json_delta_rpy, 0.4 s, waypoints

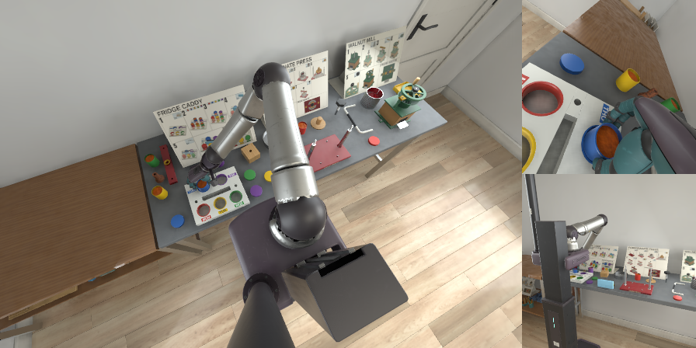R 431 247 53, 0 0 -100, 17 99 0, 45, tips 15 15 124, 24 75 125, 6 75 125, -10 43 56, -22 42 51. Base. Camera -1 130 904, 39 -17 -90, -40 -92 0

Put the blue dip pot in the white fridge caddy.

{"arm": {"position": {"x": 2.1, "y": -1.9, "z": 17.6}, "rotation": {"roll": -0.1, "pitch": 0.1, "yaw": -0.5}, "grip": 0.67, "thumb": {"thumb_x": 0.0, "thumb_y": -10.4, "thumb_z": -0.9}, "index": {"index_x": 0.1, "index_y": 12.5, "index_z": -0.4}, "middle": {"middle_x": 0.0, "middle_y": 12.5, "middle_z": -0.3}, "ring": {"ring_x": 0.0, "ring_y": -1.0, "ring_z": 2.0}, "little": {"little_x": 0.0, "little_y": -1.0, "little_z": 1.0}}, "base": {"forward": -0.2, "left": 0.2, "turn_left": 0.0}}
